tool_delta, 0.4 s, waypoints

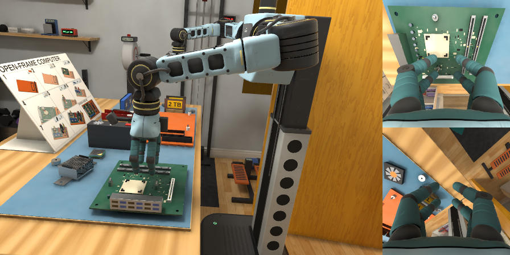R -59 253 1387, 0 100 0, 72 0 69, 23, tips 19 -20 131, 19 19 131, -19 19 131, -19 -19 131. L -90 315 572, 0 100 1, 3 -1 100, 32, tips 19 24 131, 19 -24 131, -19 -24 131, -19 24 131. Base. Camera 396, 2 35 94, 100 -6 0

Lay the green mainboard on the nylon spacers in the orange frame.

R500500500500500500501t500499500i500500500m500500500r500501500 L499408505501500500501t500500500i500500501m500500500r500500500 B500500500
